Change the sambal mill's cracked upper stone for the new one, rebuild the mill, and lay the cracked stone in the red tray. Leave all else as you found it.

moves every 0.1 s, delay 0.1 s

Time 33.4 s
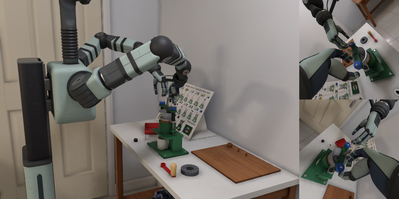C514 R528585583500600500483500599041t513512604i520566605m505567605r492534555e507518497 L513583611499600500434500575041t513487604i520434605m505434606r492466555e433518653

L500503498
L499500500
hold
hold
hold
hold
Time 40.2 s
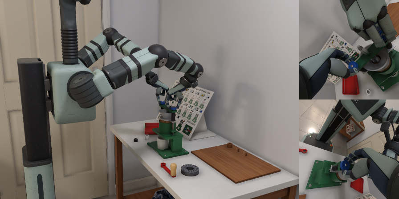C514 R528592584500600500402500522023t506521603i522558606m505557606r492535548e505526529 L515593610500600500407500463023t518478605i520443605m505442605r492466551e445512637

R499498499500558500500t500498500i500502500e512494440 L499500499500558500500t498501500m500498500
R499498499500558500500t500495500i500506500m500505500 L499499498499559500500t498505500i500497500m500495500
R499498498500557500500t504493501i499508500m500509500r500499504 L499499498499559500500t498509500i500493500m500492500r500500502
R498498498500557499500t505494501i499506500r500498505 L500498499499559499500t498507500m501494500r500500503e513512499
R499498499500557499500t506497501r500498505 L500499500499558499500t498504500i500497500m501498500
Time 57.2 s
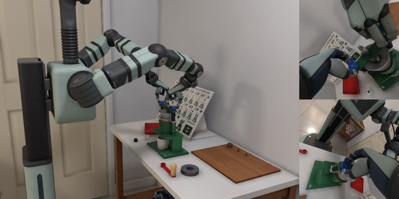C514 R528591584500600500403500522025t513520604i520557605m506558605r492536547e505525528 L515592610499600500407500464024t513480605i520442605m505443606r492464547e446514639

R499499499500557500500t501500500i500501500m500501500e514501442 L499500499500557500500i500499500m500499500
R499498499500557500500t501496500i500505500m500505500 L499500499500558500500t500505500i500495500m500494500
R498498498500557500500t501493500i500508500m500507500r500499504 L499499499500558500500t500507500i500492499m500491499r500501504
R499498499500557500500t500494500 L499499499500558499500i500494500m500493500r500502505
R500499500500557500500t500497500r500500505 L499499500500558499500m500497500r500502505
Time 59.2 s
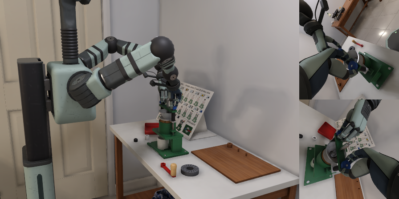C514 R527592584500600499529501596022t514522604i520556605m505557605r492534551e507519496 L515592610500600501469499595022t512479604i520444605m505444605r492466551e443523649

R499499499501442500500 L498499499500443499500r500500498
R500499499501442500500t499514496r500501498 L499499499500443499500e496494499
R500499499501442501500 L499499499500443500500
R499499500501443501500 L499499499500444500500r500499499
R499499500501443500500 L499499498500443500500
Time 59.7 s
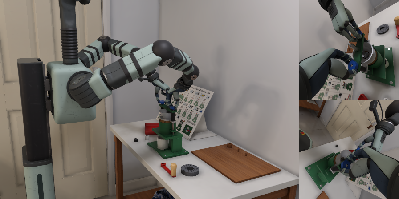C514 R528591583500600499431501573021t514522604i520556605m504557605r492535548e508522510 L515592610499600500402499521022t512478604i520443605m505444605r492466549e437521652

R499499499500448500500t498514496i499493498r500501499 L499499498501449499500
R499499499500459500500 L499499498501460499500
Rt499507498i500497499m500496499 Lt502493499i499504499m500504499
R498499500500506499500t501500500i500500501m500499500r500499501 L499499499501505500500t501500500i500499500m500500501
R498499500500529499500t501499500i500501500m500501500 L499499499500528501500t501500500m500499500
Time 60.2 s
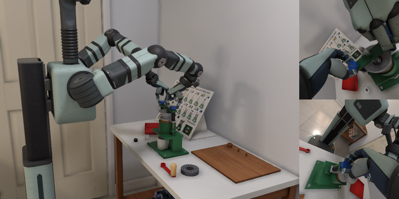C514 R528591583500600500400500504022t513522604i520556605m504557605r492536547e503527533 L515592610500600500415500448022t512479604i520444605m505444605r492465548e449513634

R498499500500545500500 L499500499500545501500t500500499i500499500
R499499500500554500500t500499500i500501500m500501500 L499500499500555500500t499501500i500499500m500499499
R499499499500557500500i500501500m500501500e513498443 L499500499500557500500m500499500
R498499499500557500500t501496500i500505500m500505500 L499499499500558500500t500505500i500495500m500495500
R498499498500557500500t501493500i500508500m500507500r500499503 L499499499500558500500t500507500i500493500m500492500r500501504
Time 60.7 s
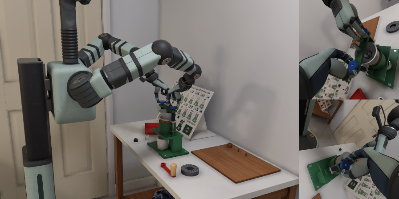C514 R528591584500600500432500574028t513518605i520558606m504558606r492535548e508522510 L515592610499600500402499522027t513481604i520441606m505441605r492465548e436519651

R499499499500557500500t500494500r500499505 L499499500500558499500m500494500r500501505
R500499500500557500500t499497500m501503500r500499505 L499500500500557500500t500503500i500497500r500501505
R500499500500557500500t499507500i500493500m501495500r500500505e496492498 L499500500500557500500t500494500i500506500m500505500r500500504
R500499500500557499500t499507500i500494500 L499500499500557500500t500494500m500508500
R500499500500558499500t499506500i500494500m500494500 L498499499500557500500m500505500
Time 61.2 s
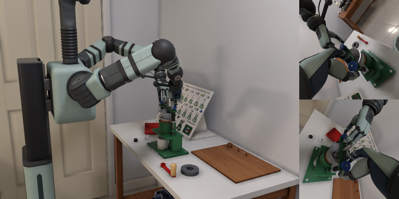C514 R527591584499600499529501596038t513514605i520564606m505564606r492533554e508520495 L515592610500600500470500595037t513486604i520435606m505436605r492467554e443522648

R499499500500557499500t500505500i500495500m500494500 L498499499500557500500t500496500i500506500m500505500
R499499500500551499500t500501499i500497499m500499499 L498499499500551500500m500504500
R499499501500540499500t501506499i499495499m500497499r500500499e487496546 L498499499501540500500t500500501
Rt501511497i499494498m500494498r500500498 Lt500496499i499503499m500501499
R499500499500495500500t501515496i499492498m500492497r500500497 L498499499500494501500t501490498i499505498m500503498r500500498
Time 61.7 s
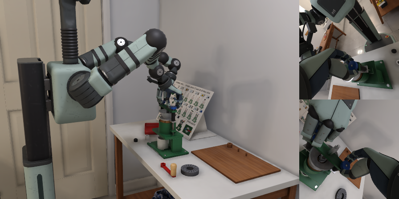C514 R528591584500600500594500534025t513520604i520557605m505559605r492534555e501512517 L515592610500600500559500581025t513481605i520443606m505443606r492466555e461523625

R499499499500471500500i499493498 L498499500500470500500i499506498m500504498
R499499499500455500500i499492498r500500498 L498499500500454500500t501492498i499505499r500500497
R499499499500446500500r500500498 L498499499500446500500t502491498i499505499e467501550
R499499499500442500500r500500498 L498499499500443500500t503489497i499506498m500505498r500500498
R499499499501442500500r500500498 L498499500500443500500t503487496i499506498r500500498
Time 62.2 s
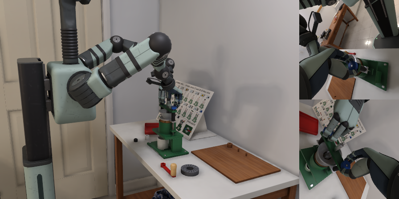C514 R528591584500600499565501576022t514522604i521555605m506557605r492534552e506516502 L515592610500600500510500600022t512479604i520444605m505444604r492466552e452522639

R499498499501442500500e509518492 L498499500499442500500t503487497r500500498
R499499499501442500500i498493498r500500498 L498499499499442500500t503488497r500500498
R499499500501442501500 L498499499500442499500r500500498
R499499499501442501500 L498499499500443499500
R499499499501442500500t499514496r500501499 L498499499499443499500
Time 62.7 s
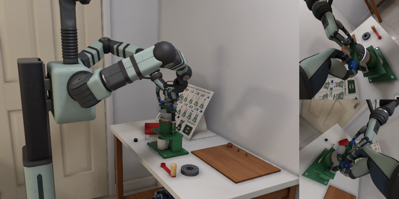C514 R527591584500600499467501594022t514522604i520555605m506557605r492534549e509522500 L515592610499600501419499559022t512478604i520444605m505444604r492466549e436523654

R499499500501442500500 L499499498499443500500i499507498r500499499e522482472
R499499500500443500500 L499499498500442500500
R499499499500449500500 L499498498501449499500
R499499499500460500500t498514496m499494498r499501499 L499498498501460499500
R499499500500474500500 L499498498500474500500r499499499
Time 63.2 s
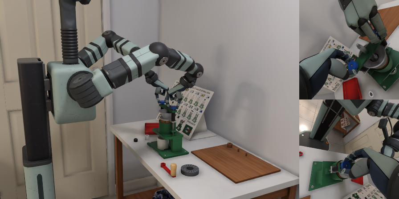C514 R528591583500600500402500522022t514522604i520556605m506557605r492535548e504525528 L515592610500600500407500463022t512478604i520443605m505444604r492465548e446514639

R498499500 L499498499500488500500
R498499500500497499500
hold
Lt503493499i500505499m500503499r500499500
hold
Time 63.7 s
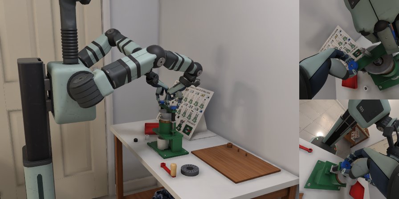C514 R528591584500600500400500498022t513522604i520556605m505557605r491536547e502528535 L515592610500600500418500443022t512479604i520443605m505444605r491464547e450512632

hold
L500498498t503491498i499507499m500505499
hold
Lt503490498
Rt497513496r500501500 Lt503488497i499507498m499506498
Lt504486497i499508498
R498499500500503500500t498510498i500494499m500495499 L499498498500502500500t503489497i499506498m500505498
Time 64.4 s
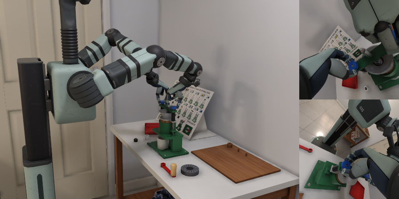C514 R528591584500600500400500498022t513522604i520556605m505557605r491536547e502528535 L515592610500600500418500443022t512479604i520444606m505445605r491464547e450512632

R498499499500512500500t500503500i500498500m500498500r500499500 L499498499500511500500t501496500i500502500m501501500
R499499499501525500500t501500500i500501500m500501500r500499500 L499499499500524500500t500501500i500499500m501499500
R499500499501540500500t501500500 L499499499500539500500
R499500499500551500500t501500499i499501499m500501499 L498500499500551500500t500501500i500499500m500499500
R499499500499556500500t500499500i499501500 L498500499500556500500t500501500i500499500m500499500
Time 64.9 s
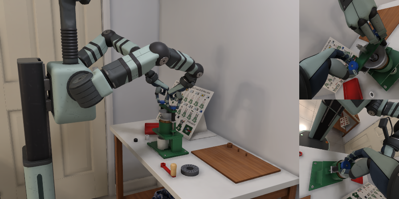C514 R528591583500600500408500540025t513521604i520557605m505559605r491536547e505524525 L515592610499600500402499481025t512481604i521442606m505443605r491464547e444514641

R499498500500557500500t500497500i499503500m500503500e512502443 L498500499500557500500t500503500i500497500m500497500
R499498499500557499500t500493500i500508500m500506500r500499502 L499499499500558500500t500506500i499492500m500492500r500501502
R499499498500557499500t500493500r500499504 L499499499500558500500t500506500m500492500r500502505
R499498499500557500500t500495500r501498505 L499499499500557500500t500504500m500495500r500502505
R499499500500557500500t500503500i500497500m501498500r501499507e497496489 L499500500500557500500t500496500i500505499m500503500r500501507
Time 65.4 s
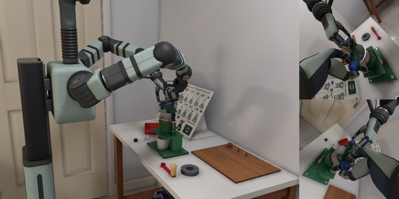C514 R527591583500600499488501599039t513513604i520565605m505565605r491534550e510523498 L515592610499600500434499575039t512486605i520434606m505435605r491465550e436522653

R500499501500557499500t500507500i500493500m501494500 L499500500500557500500t500493500m500507500
R500500501500557499500t500506500i500490500m500491500 L499500499500557500500i500506500m500505500
R500499500500557499500t500505500i500495500m500496500 L498499499500558500500t500495500i500505500m500506500
R499500500500556499500t500504500i500496500e486485553 L498499499500556500500t500496500i500505500m500505500
R499499500500546499500i500501500m500502500 L498498499500546500500t500497499i500502499m500502499r500500499
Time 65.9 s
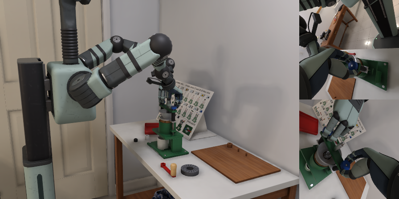C514 R528591583500600499579501561026t513519604i520558605m505558605r492534556e506516504 L515592610500600500532500595025t512480605i520441606m505442606r491466556e454521636

R499499500500532500500i500497500m500498500 L498498499500531501500t500491498i499503499m500503498r500500498
R499499499500508500500t501507498i499495499m500495499r500500498 L498499499501506501500t500485496i499505499m500505498
R499500499500483500500 L498499498501482500500i499506499m500506498r500500498
R499500498500462500500t501505499m500497499r500500497 L498499498500462500500t500486496i500507499m500507498r500500498
R499499499500449500500t500507499 L499499498499449500500m500508498r500500498
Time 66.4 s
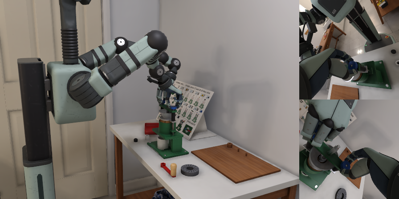C514 R528591584500600500589500546023t514521604i520556605m505557605r492534554e502513514 L515592610500600500547500588022t513478604i520443605m505443605r491466553e460523626

R499499499501444500500t499508498i499495498m500497499r500500498e516522452 L499499498500444500500t501485496r500500498e464504552
R499499499501442500500t499509498m500496499r500500498 L499499499500443500500r500500498
R499499499501442500500t499510497i499494498m500495498r500500498 L499499500500443500500
R500499499501442500500t499512497i500493498m500494498r500500498 L499499500500443499500t502484496r500499498
R500499499501442501500r500500498 L500499500500443499500
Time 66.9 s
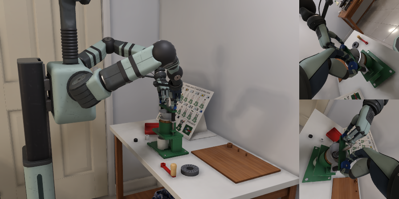C514 R527591584501600499508501600022t514522604i519556605m505557605r492534551e509521495 L515592610499600500450499587022t511478604i520445605m506443605r491466551e441524650

R500499499501442501500t499512497i499492498m500493498r500500498 L500499500500442499500
R500499499501442500500r500501498 L500500500500443500500t503486496r500499498
R499499499500443500500 L500500500500443500500t503487496i499504498m499507497e516485480
R499499499500443500500 L500499500500443500500t503488497r500499498
R500499499500445500500 L500499500500444499500
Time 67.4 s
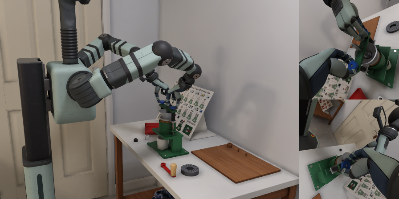C514 R528591583500600500418500557022t514522604i520556605m506557605r492535548e508523513 L515592610499600500400499501022t513478604i521444605m505443605r491464548e438519650

R499499498500454500500t498513497r499501499 L499499500501453499500t501486496i498506499
R499499499500468500500t499509498i499494499m500494499 L499499500501468499500t500489497i499504499m500505498
R499499499500494500500t500503499i500498499m500498499r501500500 L499499500500493500500t500496500i500502500m500502500
R498500500499518500500t501500500i500501500m500500499r501499501 L499499500500517500500t501500500i501500500m500499500
R498500500499538500500t501499500 L499499500500538500500t501500500i500499500
